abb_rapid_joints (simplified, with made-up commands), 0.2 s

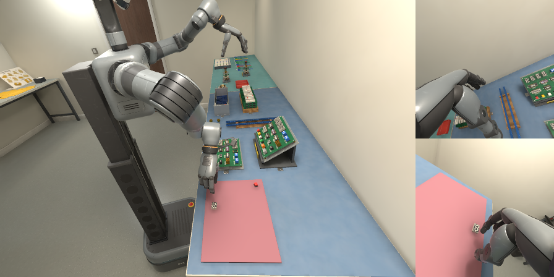R joints 67 81 -118 136 62 -84 -160, 286 -347 920, 0 0 -100, -54 -84 0, 22, tips 17 20 124, 26 73 125, 6 44 75, -13 41 67. L joints 74 60 -45 123 66 -98 71, 551 95 1323, 0 0 -100, -100 0 0, 96, tips 17 13 122, 29 -106 123, 6 -107 125, -18 -107 121. Torso joints 803. Base. Camera 221 -877 1509, 11 82 -56, 97 -22 -12
T_ROB_R: MoveAbsJ [66.6,81.1,-117.9,136.3,61.8,-84.1,-160.0], v10, fine, tool0;
T_ROB_R: g_MoveTo 21.5;
T_ROB_R: Set_thumb [16.8,20.2,123.6];
T_ROB_R: Set_index [25.9,72.6,124.8];
T_ROB_R: Set_middle [5.6,43.7,74.6];
T_ROB_R: Set_ring [-13.1,40.5,66.5];
T_ROB_L: MoveAbsJ [73.8,60.0,-45.2,122.8,65.6,-97.9,71.2], v10, fine, tool0;
T_ROB_L: g_MoveTo 96.0;
T_ROB_L: Set_thumb [16.9,12.7,122.0];
T_ROB_L: Set_index [29.1,-106.0,123.5];
T_ROB_L: Set_middle [5.6,-106.9,124.6];
T_ROB_L: Set_ring [-18.0,-107.0,121.0];
Set_torso [802.6];
Set_base [0.0,0.0,0.0];

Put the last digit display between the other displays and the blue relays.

T_ROB_R: MoveAbsJ [63.9,85.4,-120.3,134.1,57.2,-80.3,-163.4], v300, fine, tool0;
T_ROB_R: g_MoveTo 21.7;
T_ROB_R: Set_thumb [16.7,20.3,123.3];
T_ROB_R: Set_index [25.2,71.8,124.8];
T_ROB_R: Set_middle [5.6,43.7,74.5];
T_ROB_R: Set_ring [-13.2,40.5,66.0];
T_ROB_L: MoveAbsJ [73.8,60.0,-45.3,122.6,65.5,-97.8,71.1], v10, fine, tool0;
